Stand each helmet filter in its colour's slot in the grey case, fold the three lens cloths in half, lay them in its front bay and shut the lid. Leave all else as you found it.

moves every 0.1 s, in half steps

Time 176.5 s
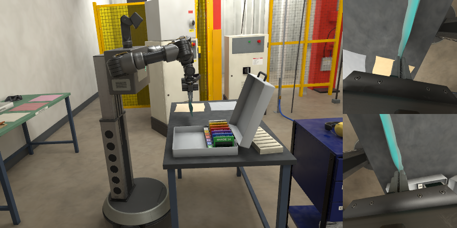C518 R525622688500600500600500497002e513529633 L526622739500600500400500503002e525528794

hold
R500500500
hold
hold
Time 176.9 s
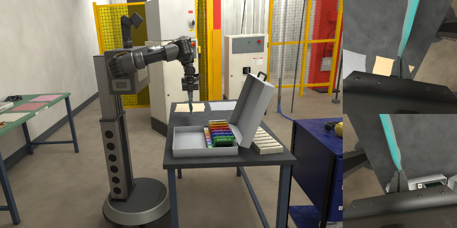C518 R525622688500600500600500497002e512529633 L527622739500600500400500503002e525528794

hold
hold
R500496500 L500494500
R500490500 L500488500
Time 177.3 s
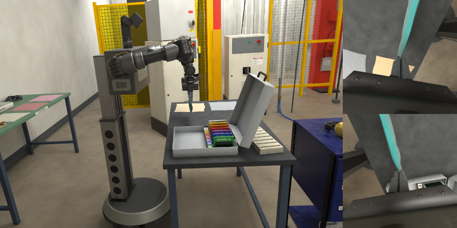C518 R525622688500600500600500497002e512529633 L527621739500600500400500503002e525528794

R499482498 L500482500
R499478498 L499480498
R499480498 L499480498
R500484500 L500484500
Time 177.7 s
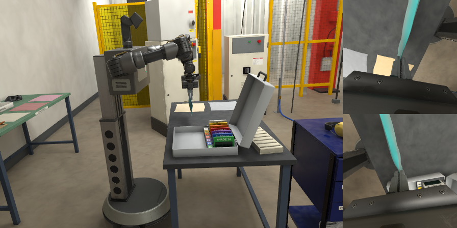C518 R525618688500600500600500497002e512526632 L526618739500600500400500502002e524525795

hold
L500498500
hold
hold
